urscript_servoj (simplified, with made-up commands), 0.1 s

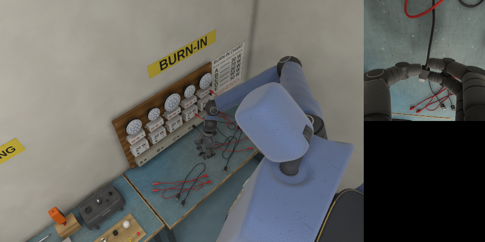R joints 64 66 -98 112 -52 -17 -39, 591 -380 67, 10 17 -98, -97 25 -6, 9, tips 0 -16 159, 15 15 158, -15 16 161. Torso joints 921. Base. Camera 8 395 1424, 47 -50 -73, -78 -61 -8
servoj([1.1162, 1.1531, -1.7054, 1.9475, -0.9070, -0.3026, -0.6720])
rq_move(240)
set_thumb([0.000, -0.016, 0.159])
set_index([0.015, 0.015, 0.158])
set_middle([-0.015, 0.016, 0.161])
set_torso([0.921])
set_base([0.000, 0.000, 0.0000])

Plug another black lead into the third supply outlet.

servoj([1.1184, 1.1319, -1.6906, 1.9397, -0.9155, -0.3650, -0.4043])
rq_move(255)
set_thumb([0.000, -0.002, 0.150])
set_index([0.015, 0.007, 0.155])
set_middle([-0.015, 0.002, 0.153])
set_torso([0.919])
set_base([0.000, 0.000, -0.0002])
